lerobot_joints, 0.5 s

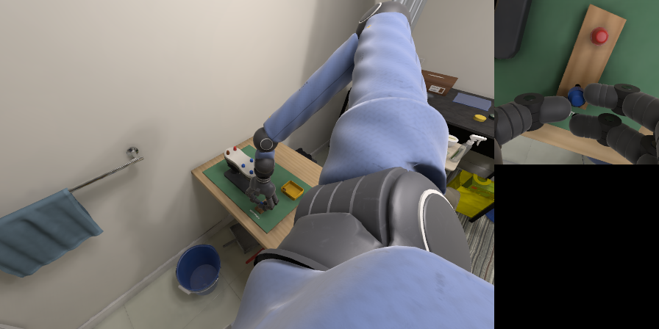R joints -50 110 2 127 -41 -16 -61, 417 -532 52, 0 1 -100, -98 -18 -1, 4, tips 0 -17 159, 15 15 162, -15 4 157. Torso joints 829. Base. Head -50 44. Camera 108 -72 848, 46 -55 -70, -76 -65 0
{"j1.pos": -49.9, "j2.pos": 109.8, "j3.pos": 2.3, "j4.pos": 126.5, "j5.pos": -40.9, "j6.pos": -15.6, "j7.pos": -61.2, "grip.pos": 3, "thumb_x.pos": 0.0, "thumb_y.pos": -16.7, "thumb_z.pos": 159.2, "index_x.pos": 15.2, "index_y.pos": 15.4, "index_z.pos": 161.5, "middle_x.pos": -15.2, "middle_y.pos": 4.1, "middle_z.pos": 157.1, "t1.pos": 828.9, "forward.pos": 0.0, "left.pos": 0.0, "turn_left.pos": 0.0, "pan.pos": -49.7, "tilt.pos": 43.9}

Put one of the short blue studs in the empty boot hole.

{"j1.pos": -35.1, "j2.pos": 116.9, "j3.pos": -10.1, "j4.pos": 130.3, "j5.pos": -38.9, "j6.pos": -10.2, "j7.pos": -87.9, "grip.pos": 0, "thumb_x.pos": 0.0, "thumb_y.pos": -9.4, "thumb_z.pos": 154.9, "index_x.pos": 15.2, "index_y.pos": 4.4, "index_z.pos": 156.1, "middle_x.pos": -15.2, "middle_y.pos": 3.9, "middle_z.pos": 157.1, "t1.pos": 829.8, "forward.pos": 0.0, "left.pos": 0.0, "turn_left.pos": 0.0, "pan.pos": -49.7, "tilt.pos": 44.0}
